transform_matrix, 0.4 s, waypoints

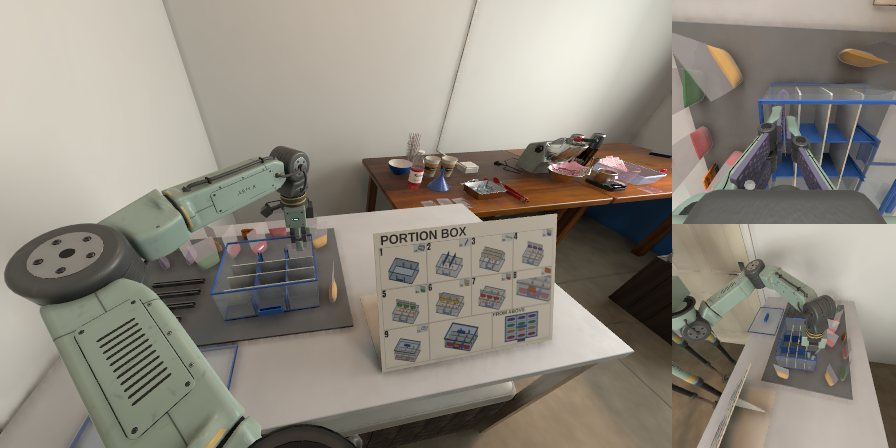R 733 -94 104, 0 0 -100, -98 18 0, 2. Base. Camera 238 -30 543, 75 -27 -60, -34 -94 0
matrix: -0.175 -0.985 -0.001 0.733 -0.984 0.175 0.004 -0.094 -0.004 0.002 -1.000 0.104; gripper: 0.002
base: 0.000 0.000 0.000

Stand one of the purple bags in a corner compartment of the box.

matrix: -0.175 -0.985 -0.001 0.732 -0.985 0.175 0.004 -0.092 -0.004 0.002 -1.000 0.107
